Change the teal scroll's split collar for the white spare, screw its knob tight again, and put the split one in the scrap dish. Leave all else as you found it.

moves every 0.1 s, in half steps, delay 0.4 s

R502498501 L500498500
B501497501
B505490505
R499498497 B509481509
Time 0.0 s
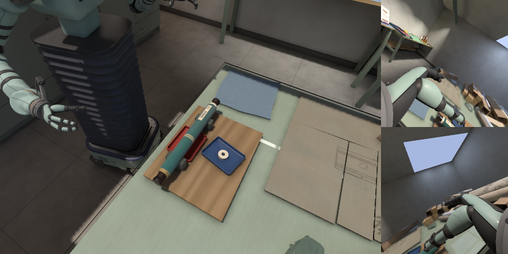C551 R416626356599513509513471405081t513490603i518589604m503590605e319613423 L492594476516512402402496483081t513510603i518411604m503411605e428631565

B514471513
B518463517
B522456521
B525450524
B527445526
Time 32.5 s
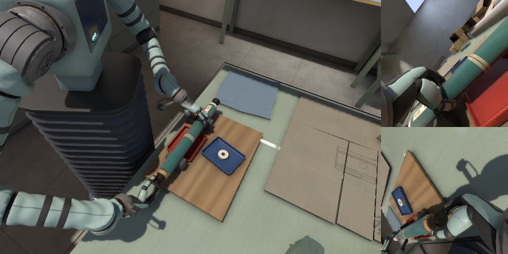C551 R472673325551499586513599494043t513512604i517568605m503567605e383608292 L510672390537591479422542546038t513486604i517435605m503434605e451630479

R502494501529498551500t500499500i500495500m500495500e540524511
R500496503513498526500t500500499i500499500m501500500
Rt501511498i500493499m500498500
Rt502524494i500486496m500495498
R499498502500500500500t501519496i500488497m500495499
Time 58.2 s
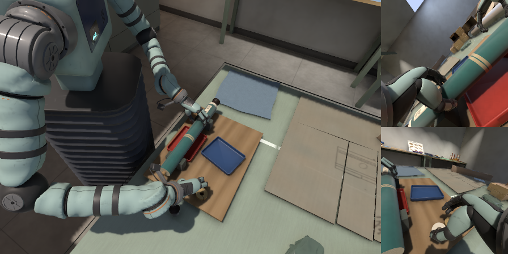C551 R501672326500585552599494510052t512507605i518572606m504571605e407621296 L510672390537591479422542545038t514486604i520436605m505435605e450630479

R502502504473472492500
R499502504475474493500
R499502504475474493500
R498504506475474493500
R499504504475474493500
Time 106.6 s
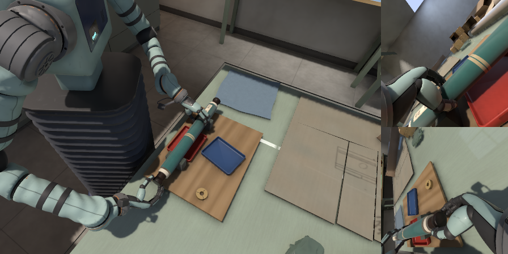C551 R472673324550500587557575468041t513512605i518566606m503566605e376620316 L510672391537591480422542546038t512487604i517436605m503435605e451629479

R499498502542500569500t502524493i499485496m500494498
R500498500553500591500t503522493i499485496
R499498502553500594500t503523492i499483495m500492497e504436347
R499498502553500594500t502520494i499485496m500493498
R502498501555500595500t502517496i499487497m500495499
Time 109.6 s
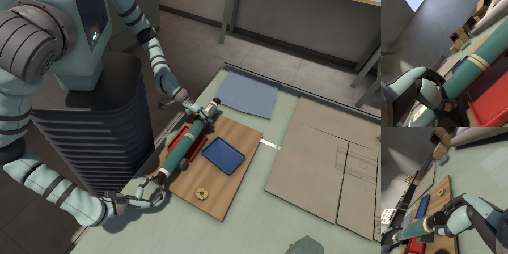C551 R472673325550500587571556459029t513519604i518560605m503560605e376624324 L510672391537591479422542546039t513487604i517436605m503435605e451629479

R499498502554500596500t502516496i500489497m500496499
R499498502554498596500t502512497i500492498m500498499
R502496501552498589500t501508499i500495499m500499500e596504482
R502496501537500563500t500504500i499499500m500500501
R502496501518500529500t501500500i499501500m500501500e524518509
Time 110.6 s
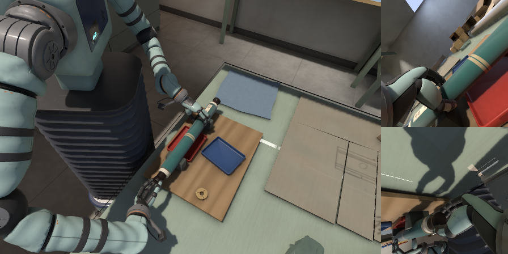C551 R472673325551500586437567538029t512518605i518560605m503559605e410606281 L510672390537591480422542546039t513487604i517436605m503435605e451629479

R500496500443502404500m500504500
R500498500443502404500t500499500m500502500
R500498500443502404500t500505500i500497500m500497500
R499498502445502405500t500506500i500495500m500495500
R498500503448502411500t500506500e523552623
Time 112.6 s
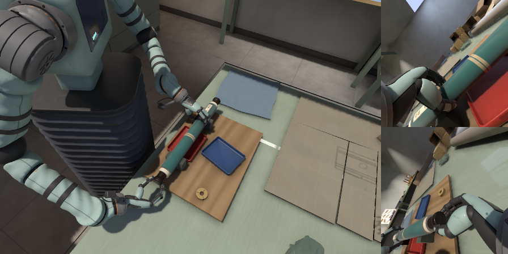C551 R472673325550500586571556459027t512519604i518560605m503558605e376623324 L510672391537591480422542546039t512487604i517436605m503435605e451629479

R503496502555500595500m500499499
R503498502555498595500
R503496502552498589500t501506499i499497500m500499500e598506483
R503494502537498565500t501503500i500499500m500500501e562520503
R503496502518498529500t501500500i500501500m500501501
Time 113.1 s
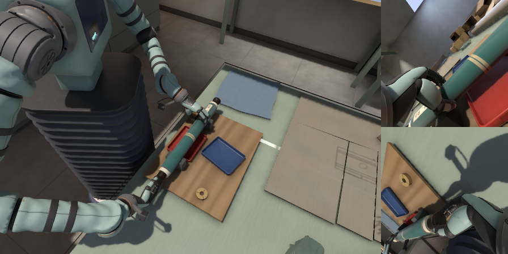C551 R472673326551499586494600504028t512518605i518559605m503558605e392605285 L511672391537591480422542546038t512487604i517436605m503435605e451629479

R502496504487500474500t501499500i500502500m500501500e470510512
R503496505460500428500t501498500i500503500m500502500
R501496506448500408500i500503500m500503500
R500496503446500404500t500495500i500506500m500507500
R502494501445500405500
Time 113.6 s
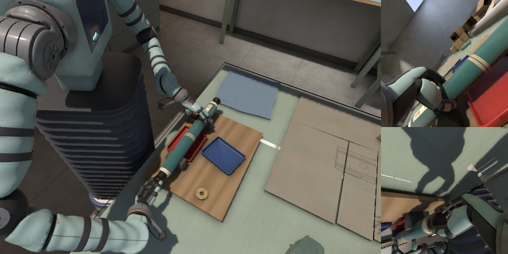C551 R472673325551501586436568537030t511517605i518559605m503558605e411605280 L510672391537591480421542546038t512487604i517436605m503435605e451629479

R502494501445502405500e405554613
R500496500445502402500t500499500
R498498499445502402500t500505500i500497500m500497500
R499498502445502405500t500507500i500495500m500495500
R498500503448504411500i500495500m500495500e521552621
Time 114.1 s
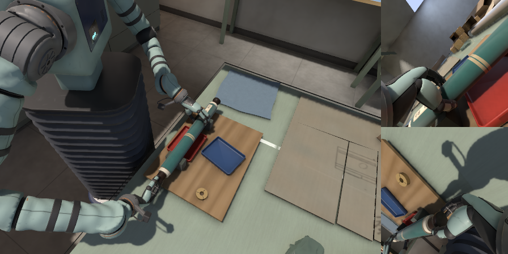C551 R473673326550500587507600496040t512512605i518565605m503565605e387609291 L510672390537591480422542546039t512487604i517436605m503435605e451629479

R499500502461504433500t500505500i500495500m500495500
R500498500482502468500t501505499m500498499
R502498501514500524500t502518495i499489497m500495498
R499498502542500572500t503529490i499482495m501492497e465460416
R499496502553500591500t503529490i499483495
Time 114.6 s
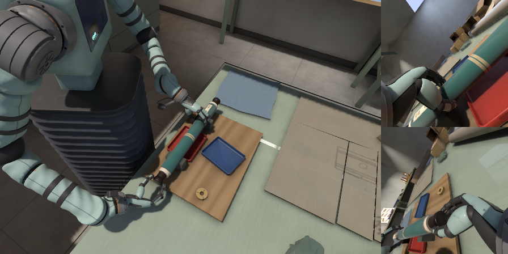C551 R473673326550500587578544455034t512516605i518563605m503562605e378626329 L510672391537591479422542546039t512487604i517436605m503435605e451629479

R500498500555500592500i499482495m501491498
R500498500556500593500t503524492i499483495m500492498
R502498501555500595500t502522493i500485496m500493498
R502498501554500596500t502518495i500488497m500495499
R502498501554500596500t501515496i500491498m500497499
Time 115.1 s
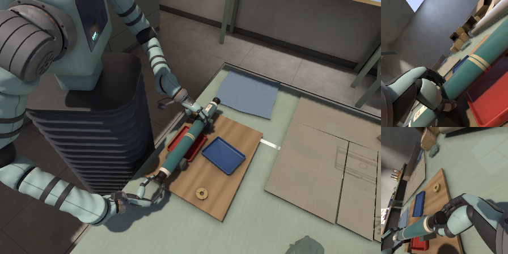C551 R473673326550500587560572465028t512520604i518560605m503559604e376620316 L510672391537591480422542546039t512487604i517436605m503435605e451629479

R502498501555498595500t501512498i499494499m500498500e602486458
R500496500552498589500t501509499i499496500m500499500
R502496501537498563500t501504500i500499500e564512497
R502496501518500529500t501500500i501500500m500500499e523518510
R500496503487500477500t501499500i501501500m500501500
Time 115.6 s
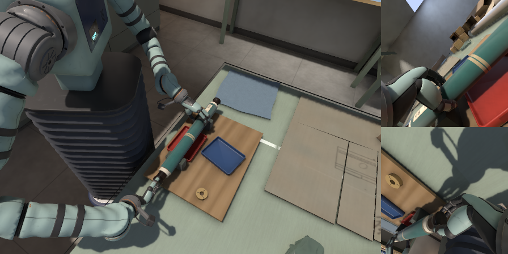C551 R473673326551500586477596514028t512518604i518559605m503558605e397604282 L510672391537591480422542546039t512487604i517436605m503435605e451629479

R499496504459500429500t501499500i500502500m500502500
R499496504448500408500t501498499i500503499m500503500e400510533
R500496503445500405500t500495499i500506500m500506500
R502496501443500404500t500495499i500505500
R500496500445502402500t500497500i499503500
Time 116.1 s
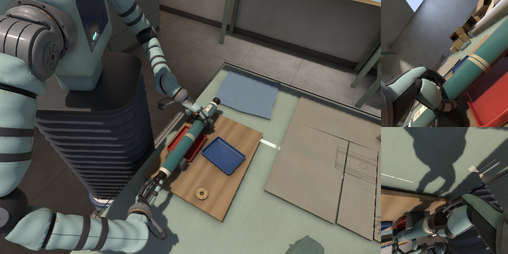C551 R473673326551500586443575533031t512516605i519560605m503560605e408606281 L510672390537591480422542546039t512487604i517436605m503435605e451629479

R500496500446502404500i499501500
R499498502445502405500t501504500i499497500m500497500
R499498502445502405500t501506500i500495500m500495500
R498500503448504411500e520552626
R499500504463504435500t500504500i500495500m500495500
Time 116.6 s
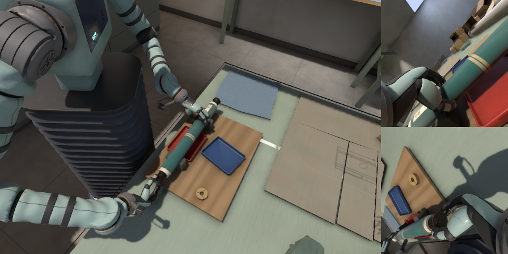C551 R473673326550500587526595486042t512511604i518566605m503566605e382613299 L510672390537591480422542546039t512487604i517436605m503435605e451629479

R500498503481502469500t500504500
R502498501514500524500t500501500i500501500
R500498500544500570500t501513497i500492498m500497499e466462417
R499496502554500589500t503527492i499483495m501493498
R500496500553500594500t504534487i499477492m501490496
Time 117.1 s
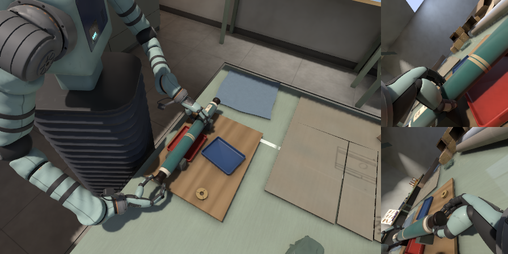C551 R473673326551500586581533452033t513516604i518562605m503561605e380627332 L510672391537591479422542546039t512487604i517436605m503435605e451629479

R500498500553500594500t504530489i499479493
R500498503555500595500t504528490m500490497e578438370
R500498503555500595500t504525492i499482495m500492498
R502498501555498595500t504521494i499485496m500494498
R502498501555498595500t503517496i499489498m500496499
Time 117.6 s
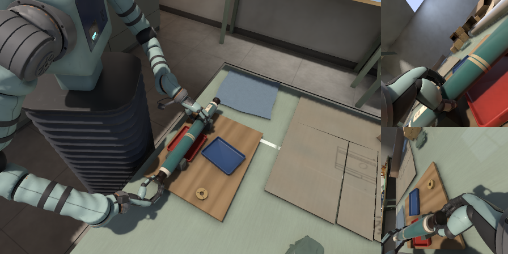C551 R473673326550500586546585474027t512519604i518560605m503559605e377616307 L510672391537591480422542546039t512487604i517436605m503435605e451629479

R502496501552498589500t502511498i499493499m500498500
R503496500537498565500t501504500i500498500m500499500e567512497
R503496500518498529500t500501500i500501500m500501500e524520509
R500496503487500477500t501499500
R502496504459500429500i500502499m500502499
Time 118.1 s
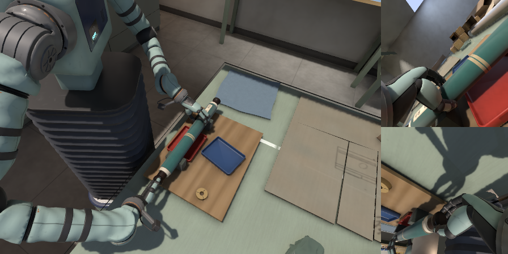C551 R473673326551499586460589524028t512518604i518558605m503557605e402604281 L510672391537591480422542546039t512487604i517436605m503435605e451629479

R502496504448500408500t501499500i500503500m500502500e400510536 Lt506460484
R500494503446500404500t500495499i500506500m500506500
R500494503445500405500t500494499i500507500m500507500
R500496503445502405500t501496500i500504500
R499498502446502404500t501499500
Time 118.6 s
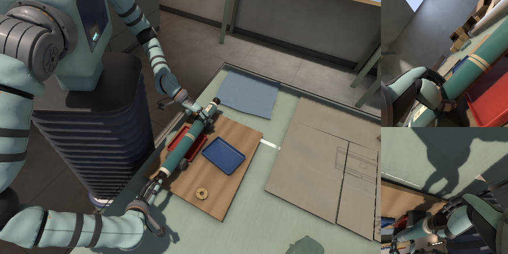C551 R473674326550501586456586525032t512515605i518560605m503559605e403606282 L510672390537591480422542546039t512487604i517436605m503435605e451629479

R497498500446502404500t501505500i500497500m501497500
R499500502445502405500t500507500i500495500
R499500504447502409500i500495500e524552627
R499498504463502435500i500495500m500496500
R500498503479502463500t500504500i500496500m500496500
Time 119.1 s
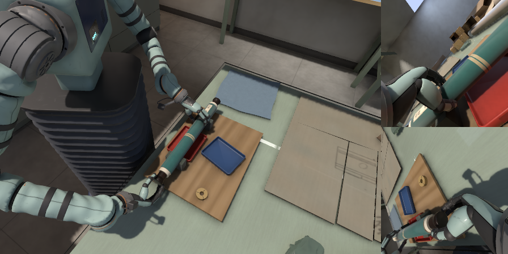C551 R473673326549500587542587476044t512510604i518567605m503566605e378616306 L510672390537591480422542546039t513487604i517436605m504435605e451629479

R500500503491502483500t500499500i500499500m500501500
Rt501513497i500492498m500498499
Rt502525492i499484495m500494498
Rt503533488i499479493m500490497
Rt503530489m500492498
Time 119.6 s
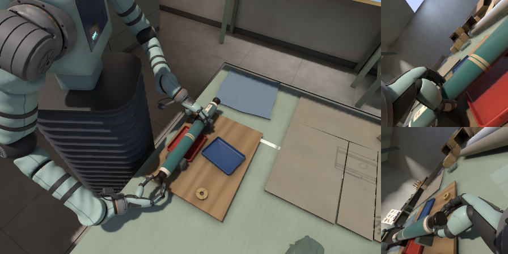C551 R473673326550501586583527451032t513517604i518561605m504561605e381628334 L510672391537591480422542546038t513487604i517436605m504435605e451629479

Rt503531488i499477493m500491498
Rt503530489i499478493
Rt502526491i499481495m500493498
Rt501521494i499485496m500495499
Rt500515496i500489497m500497499
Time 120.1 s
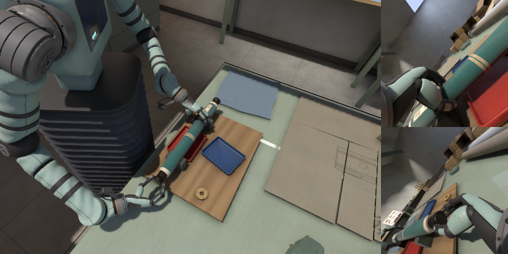C551 R473673326551500586583525451027t513520604i518560605m503559604e382628335 L510672391537591480422542546038t513487604i517436605m504435605e451629479

Rt500510498i500492499m501499500
R502498501511500519500t501518495i500487497m501496499
R502496501528498545500t501521494i499485496m501495499e466472437
R500496503537498563500t502524493i499483495m500493498
R500498503539500567500
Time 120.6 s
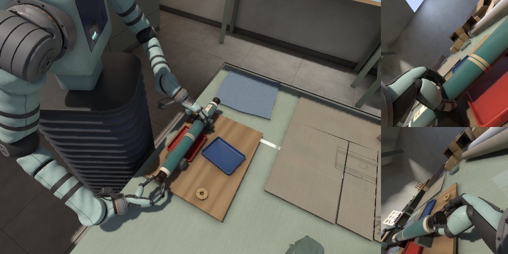C551 R473673326551500586583525451027t513519604i518560605m503559605e382628335 L510672391537591480422542546038t513487604i517436605m504435605e451629479

R500498503539500567500
R500498503539500567500
R502498504536500564500
R503496502534500557500
R502496501530500552500
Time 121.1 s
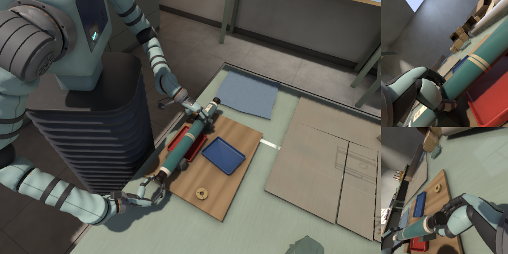C551 R473673326550500586564568463027t511519604i518559605m504559605e376620316 L510672391537591480422542546038t512487604i517436605m503435605e451629479

R500498503530500552500t504524493
R502496504530500552500
R503496502530498549500
R503496502530498549500
R502496504530500552500
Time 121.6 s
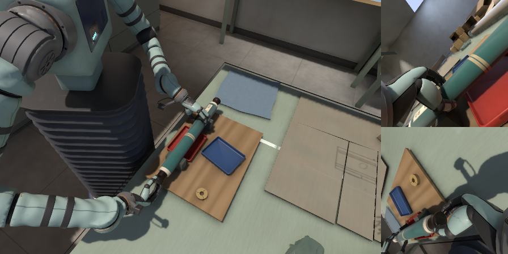C551 R473673326551500586514599492027t511519604i519559605m504558605e387607289 L510672391537591480422542546038t512487604i517436605m503435605e451629479

R503496502523500539500t505525492
hold
Rt508525493m500493498
hold
Rt509523493i498486496
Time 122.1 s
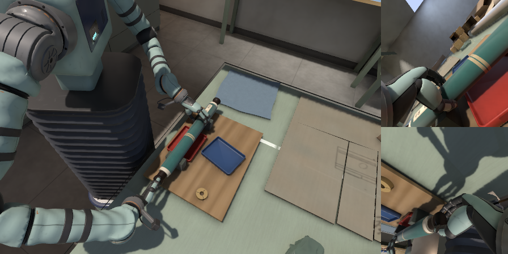C551 R473673326551500586466592520027t510519604i519558605m504558605e403602279 L510672391537591480422542546038t512487604i517436605m503435605e451629479

R502496504498500496500t504511498i499493499m500497499
R502496504493500487500t499500500i500499500m501500500 Lt505461486i500525493m500514496
R501496506491500483500t499499500i500501500m500501500 L499496502t502480496i500512498m500507498
R501496506492500484500t499498500i500501500m500502500 L500494503t500501500i499500500m501500500
R500496503494500488500t500498500i500502500m500502500 L502492504i500499500m500499500
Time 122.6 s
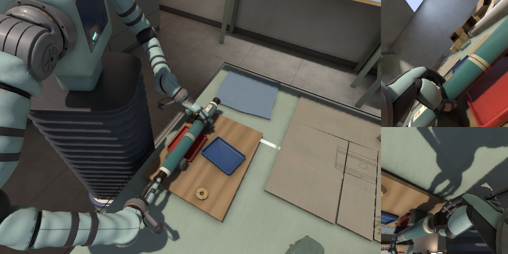C551 R473673326551500586460588523027t509519604i519558605m503558605e405602279 L510672391537591480422542546038t512487604i517436605m503435605e451629479

R500498503495500491500t500500499i500500499m500501500 L502492507t500501500i500498500m500498500
R495496493493498492500t501495499i500506499m500506500 Lt500500499i500497500m500497500
R486496479491494493500t502490500i499510500m500511500 L500494503t500501500i500496500m500496500
R484496472485486493500i499510500m500510500 Lt500508499i500491500m500492500
R488496473478480493500t502494500m500506500 Lt500512500i500489500m500489500
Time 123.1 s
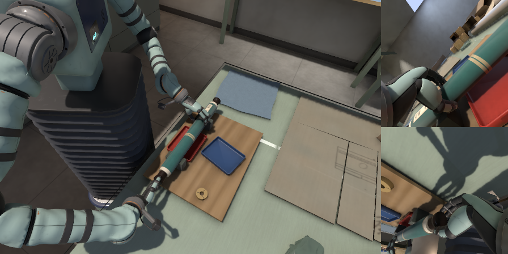C551 R473673326551500586471594517032t509516605i519561606m503561605e401602280 L511671391537591479422542546042t512490604i517435605m504435605e451629480

R502494478473478492500t502498500 L496490505t500509500i501492500m500492500
R517494488473478489500 L491478508t500503500i501497500m500497500
R525494497473478489500 L486466512t500498500
R528492500470476489500 L482454513
R529492502470476489500 L480448522e498490529
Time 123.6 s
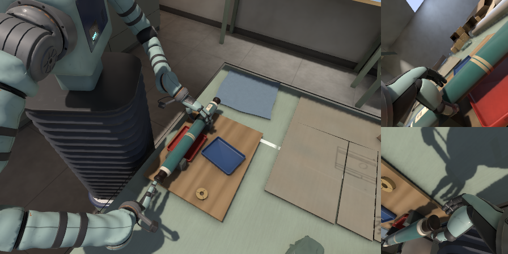C551 R470673321542508590476597503051t511507604i518571605m503571605e401598277 L511670391537591480422542546057t512496604i517426605m503426605e451629480

R529494502473478489500 L480446535
R529494502473478489500 L484450546
R529494505473476489500 L486456556
R528492504472476490500 L488458560
R528492504472478490500 L491460559e492470558
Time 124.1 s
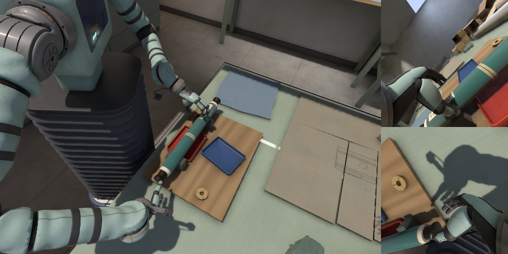C551 R476673319523529593489596472052t512507604i518571605m503571605e410593273 L507661395537591479422542546063t512499604i518423605m503423605e450628485

R529494502473478489500 L491462559e494466559
R528494504473476489500 L490462561e490464558
R528492504473478489500 L491464557e488462554
R526492506470478489500 L491468549e488462547
R526494506470478489500 L491470544e489466540
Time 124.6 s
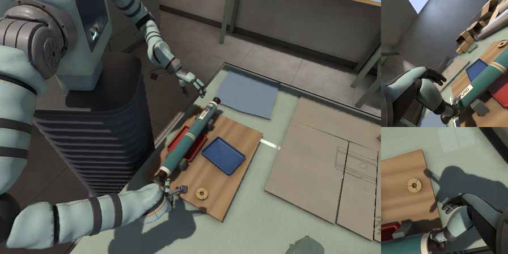C551 R484673319508551586507585448052t512507604i518571605m503571605e419591272 L504648409537591479422542546063t512498604i518423605m503423605e447622500

R528496504473478489500 L493476538e490470535
R529494505473476489500 L495480529
R526494506473476489500 L495484522
R526494506473478489500 L496488515
R526494506472478490500 L498494506
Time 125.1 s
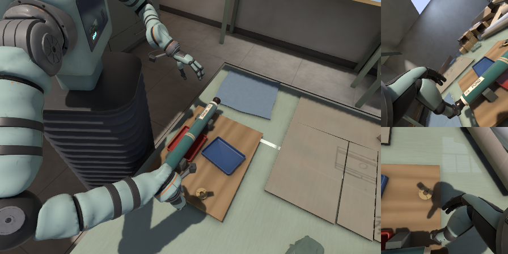C551 R492673319497572569529567432052t512507604i518571605m503571605e427593274 L502640424537591479422542546063t512498604i518423605m503423605e444611514

R525494504470478489500
R525496504473476489500
R526494506473476489500
R525496507473478489500
R523498506473478489500
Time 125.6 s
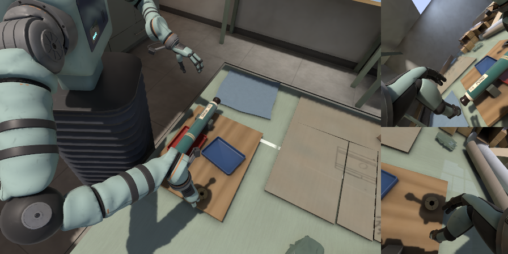C551 R500672320492588547551544426052t512507604i518571605m503571605e434597277 L501636429537591479422542546063t512498604i518423605m503423605e442607519

R522500505472478488500
R519506505473478489500
R509516505473476489500
R502514504479482491500
R499506502
